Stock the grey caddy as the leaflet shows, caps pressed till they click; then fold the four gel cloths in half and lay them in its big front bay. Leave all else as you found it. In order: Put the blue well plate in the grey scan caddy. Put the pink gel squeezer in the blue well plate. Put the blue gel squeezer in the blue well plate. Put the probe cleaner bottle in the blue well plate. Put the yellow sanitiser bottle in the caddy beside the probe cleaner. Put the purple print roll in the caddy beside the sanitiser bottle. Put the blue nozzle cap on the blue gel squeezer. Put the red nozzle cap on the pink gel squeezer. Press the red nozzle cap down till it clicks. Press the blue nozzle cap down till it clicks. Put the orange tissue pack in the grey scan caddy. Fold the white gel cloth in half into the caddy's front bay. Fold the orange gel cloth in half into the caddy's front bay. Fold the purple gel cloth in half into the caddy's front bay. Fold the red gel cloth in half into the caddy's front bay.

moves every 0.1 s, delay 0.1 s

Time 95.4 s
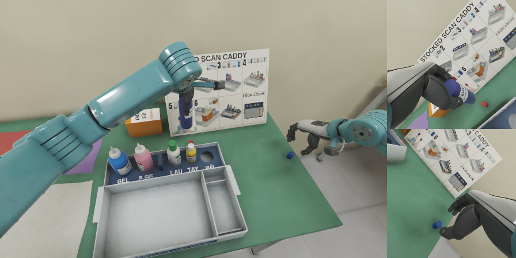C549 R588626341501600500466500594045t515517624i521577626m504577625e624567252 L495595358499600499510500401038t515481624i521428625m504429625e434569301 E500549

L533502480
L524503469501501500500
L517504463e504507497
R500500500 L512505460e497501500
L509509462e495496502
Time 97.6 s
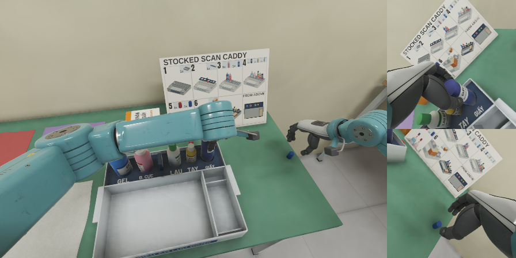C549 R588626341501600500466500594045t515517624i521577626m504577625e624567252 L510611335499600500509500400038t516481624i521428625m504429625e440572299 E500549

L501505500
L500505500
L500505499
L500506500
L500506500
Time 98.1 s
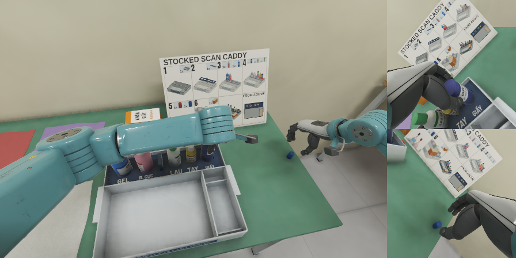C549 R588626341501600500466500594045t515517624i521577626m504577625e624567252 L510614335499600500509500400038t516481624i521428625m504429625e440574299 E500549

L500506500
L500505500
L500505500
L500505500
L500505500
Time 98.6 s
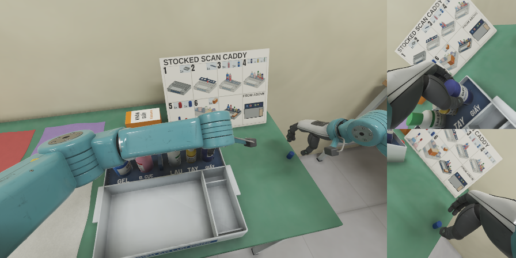C549 R588626341501600500466500594045t515517624i521577626m504577625e624567252 L510617335499600500509500400038t516481624i521428625m504429625e440576298 E500549

L500505500
L500506500
L500506500
L500505500
L500505500
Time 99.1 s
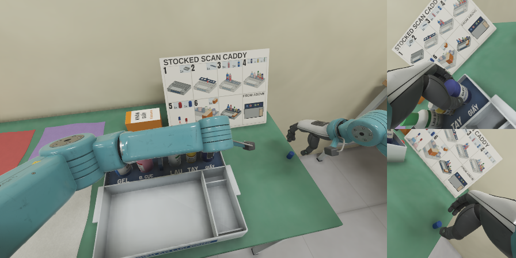C549 R588626341501600500466500594045t515517624i521577626m504577625e624567252 L510620335499600500509500400038t516481624i521428625m504429625e440577297 E500549

L500506499
L500506499
L500505500
L500499500
hold
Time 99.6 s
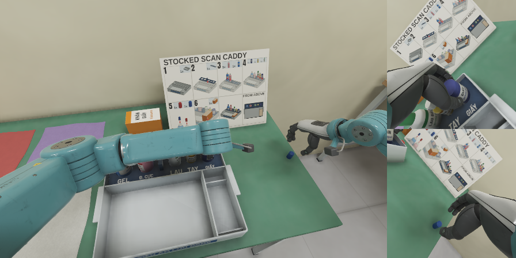C548 R588626341501600500466500594045t515517624i521577626m504577625e624567253 L510622335499600500509500400038t516481624i521429625m504429625e440578297 E500549

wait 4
L500500500t500493499i500504499m500501500
Lt501500500i500501500m500501500
Lt500501500i500499500m500499500
Lt500501500i500498500m500498500
Lt500502500i500498500m500497500
Lt500503500i500497500m500497500
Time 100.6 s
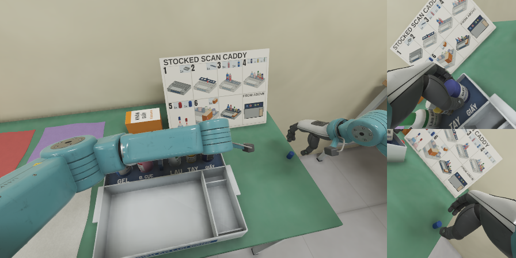C549 R588626341501600500466500594045t515517624i521577626m504577625e624567252 L510621335499600500509500400042t516483625i521426625m504427625e440578296 E500549

Lt500507500i500492500m500491500
Lt499509500i500489500m500488500
hold
Lt499503500
hold
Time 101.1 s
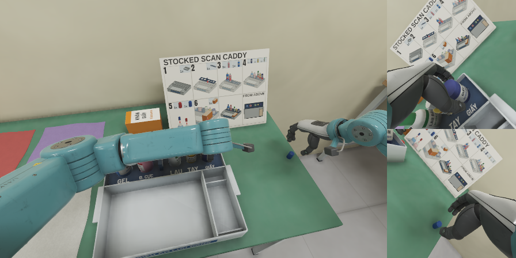C549 R588626341501600500466500594045t515517624i521577626m504577625e624567252 L510621335499600500509500400063t515493625i521415625m504415625e440578296 E500549

hold
Li500499500
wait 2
L500489500m500499500
L500475500t500501500i500498500m500498500
L500461500
L500454500t500502500i500498500m500498500e502477511
L499450500e500464516
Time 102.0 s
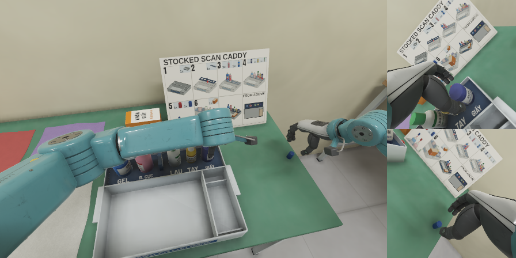C549 R588626341501600500466500594045t515517624i521577626m504577625e624567252 L510612335499600500509500400066t515493625i522412625m504413625e441574298 E500549

L495450500500501500500t500503500i500497500m500497500e494454518
L483456501500503500500e479451515
L470465501499505500500t500503500m500497500e464455509
L458478500499506500500t500503500i500498500e452472501
L451490500499507500500t500503500i500497500m500497500e446490493
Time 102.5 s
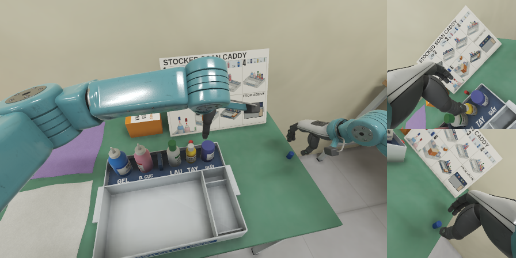C549 R588626341500600500466500594045t515517624i521577626m504577625e624567252 L503588335499600500505501400072t515496625i522409625m504409625e432552306 E500549

L449496501499508500500t500503500e443499486
L449498501500509500500t500503500i499497500m500497500e444500481
L449498501500509500500t500503500m500497500e445499476
L448499501500508500500t500503500i500497500m500497500e446498471
L449498501500508500500m500497500
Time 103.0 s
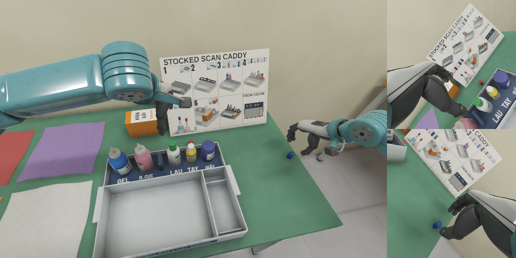C549 R588626341500600500466500594045t515517624i521577626m504577625e624567252 L477585336500600500490500400081t515501625i521405625m504405625e403550298 E500549

L449499500499509500500t500503500i500497500m500497500
L449498500499509500500
L448499500500510500500t500502500i500498500m500498500
L449501499500512500500
L449502498500513500500t500501500i500499500m500498500
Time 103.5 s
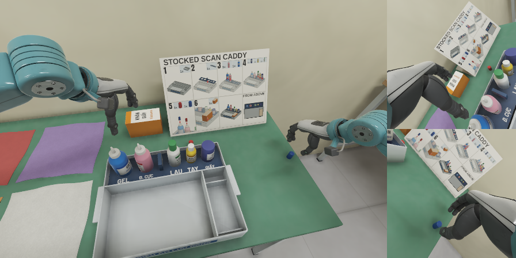C549 R588626341500600500466500594045t515517624i521577626m504577625e624567252 L449584336500600500474500404090t515506625i521401625m504401625e379548278 E500549

L449503497500515500500i500499500
L448503496500516501500t501501500i500499500
L448504496500517501500i500499500
L449503496500517500500t500501500i500499500m500499500
L449503496500517500500
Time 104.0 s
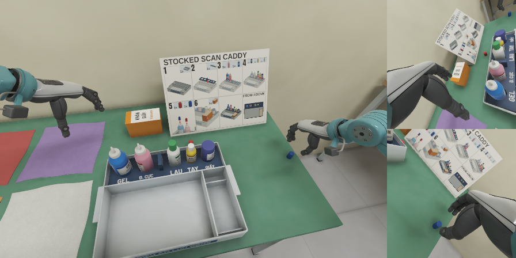C549 R588626341500600500466500594045t515517624i521577626m504577625e624567252 L422586334500600500448500414093t515507625i521399625m504399625e366544257 E500549

L450504495500517501500t500501500i500499500m500499500
L456504496500515501500
L463503497500513500500
L473502498500510500500
L482501498500506501500
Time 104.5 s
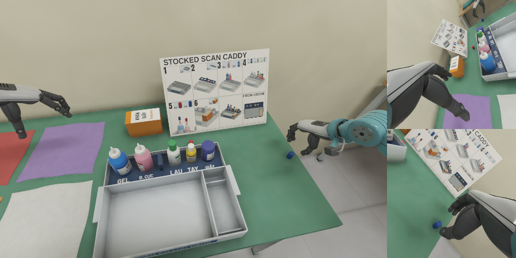C549 R588626341501600500466500594045t515517624i521577626m504577625e624567252 L398587333501600500427501432096t515508624i521397625m504398625e364543249 E500549

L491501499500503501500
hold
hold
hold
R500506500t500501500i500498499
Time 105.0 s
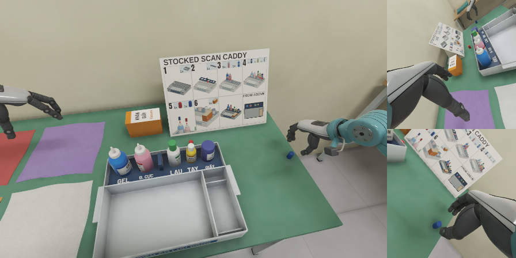C549 R588626341501600500466500594045t515517624i521577626m504577625e624567252 L393588332500600500423500436096t515508624i521398625m504398625e364543249 E500549

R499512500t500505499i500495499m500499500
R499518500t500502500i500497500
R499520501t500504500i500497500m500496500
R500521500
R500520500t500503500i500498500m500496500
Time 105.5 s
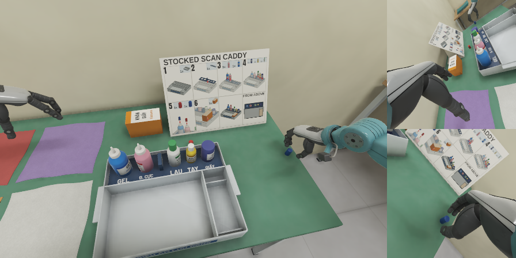C549 R588633341500600500466500594037t515521624i521572625m504575625e623570253 L393588332500600500423500436096t515508624i521398625m504398625e364543249 E500549

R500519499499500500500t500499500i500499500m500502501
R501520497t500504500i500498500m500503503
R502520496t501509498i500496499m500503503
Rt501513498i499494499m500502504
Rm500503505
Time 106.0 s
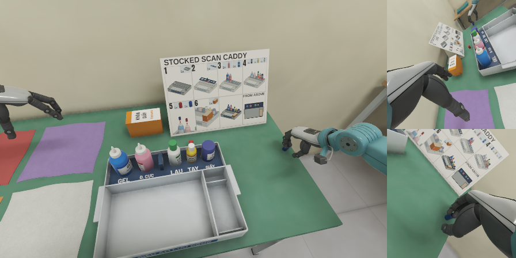C548 R588636343500600504466496594022t516528623i521565624m504565619e622573254 L393588332500600501423500436096t515508624i521398625m504398625e364543249 E500549

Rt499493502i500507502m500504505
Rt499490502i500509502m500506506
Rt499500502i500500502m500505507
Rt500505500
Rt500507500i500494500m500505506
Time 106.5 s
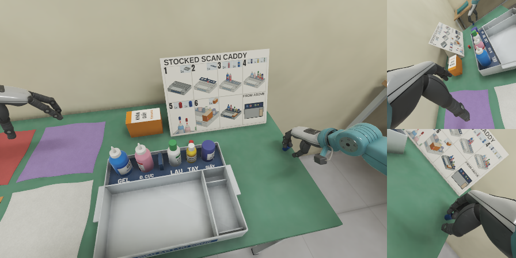C548 R588635343500600504466496594022t515528625i521567626m504562619e622573254 L393588332500600501423500436096t515508624i521398625m504398625e364543249 E500549

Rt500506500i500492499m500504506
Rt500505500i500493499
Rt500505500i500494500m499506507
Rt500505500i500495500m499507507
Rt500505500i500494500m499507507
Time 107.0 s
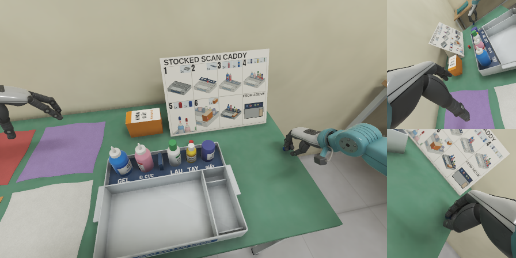C548 R588636343500600504466497594004t515537625i522558626m505554619e622573253 L393588332500600501423500436096t515508624i521398625m504398625e364543249 E500549

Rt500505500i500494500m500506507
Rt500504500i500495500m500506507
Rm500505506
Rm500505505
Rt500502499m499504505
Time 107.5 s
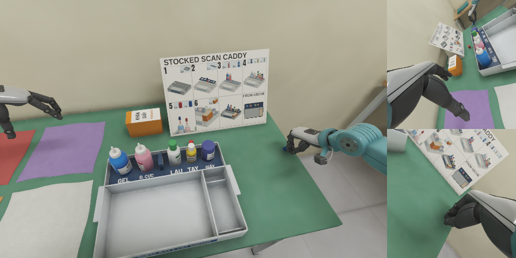C548 R588636343500600504466496594000t515541625i522552626m505549620e622573253 L393588332500600501423500436096t515508624i521398625m504398625e364543249 E500549

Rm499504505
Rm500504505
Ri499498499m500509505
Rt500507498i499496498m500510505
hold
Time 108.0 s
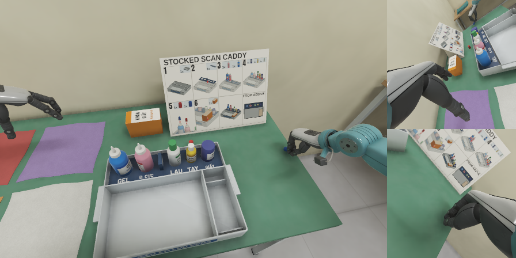C548 R588637342501600503467498594000t516539625i521551626m505542618e622573253 L393588332500600501423500436096t515508624i521398625m504398625e364543249 E500549

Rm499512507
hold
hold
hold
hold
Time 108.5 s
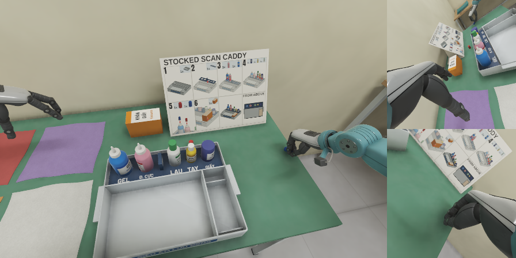C548 R588637342501600502467499594000t516540625i521550625m505540617e622573253 L393588332500600501423500436096t515508624i521398625m504398625e364543249 E500549

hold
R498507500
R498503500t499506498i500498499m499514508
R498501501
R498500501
